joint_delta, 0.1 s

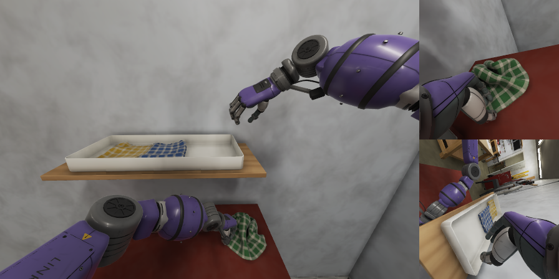R joints 128 38 -91 70 -52 67 100, 573 -115 524, 59 11 -80, -19 98 0, 30, tips 15 24 124, 21 69 126, 4 69 125, -12 70 122. L joints 86 5 -116 60 72 -25 27, 531 -79 15, -2 1 -100, -71 70 2, 20, tips 15 -30 124, 21 -66 125, 4 -64 125, -13 -63 122. Torso joints 524. Base. Head 0 20. Camera 115 0 621, 94 0 -34, 0 -100 0

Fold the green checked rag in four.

R501500500499500501500499t500500500i500501500m500500500r500500500 L499497501493508497490494t500496500i500503501m500504501r500505500 B500500500
